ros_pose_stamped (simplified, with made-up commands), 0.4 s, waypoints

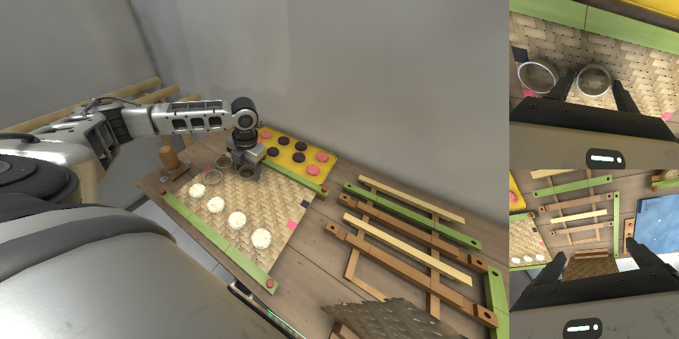R 383 -265 1097, 0 0 -100, 0 -100 0, 110. L 406 251 800, 0 0 -100, -10 -99 0, 70. Base. Head 31 49. Camera 107 41 1222, 57 34 -75, 52 -85 0
right_pose: {position: {x: 0.3831, y: -0.2645, z: 1.0968}, orientation: {x: -1.000, y: 0.001, z: 0.000, w: 0.000}}
right_gripper: {position: 0.1100}
left_pose: {position: {x: 0.4061, y: 0.2514, z: 0.7996}, orientation: {x: 0.999, y: -0.052, z: 0.000, w: 0.001}}
left_gripper: {position: 0.0703}
base: {forward: 0.0000, left: 0.0000, turn_left: 0.000}
head: {pan: 0.546, tilt: 0.847}

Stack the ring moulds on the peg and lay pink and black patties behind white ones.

left_pose: {position: {x: 0.4064, y: 0.2517, z: 0.7988}, orientation: {x: 0.999, y: -0.052, z: 0.000, w: 0.001}}
left_gripper: {position: 0.0523}
base: {forward: -0.0001, left: 0.0000, turn_left: 0.000}
head: {pan: 0.544, tilt: 0.846}
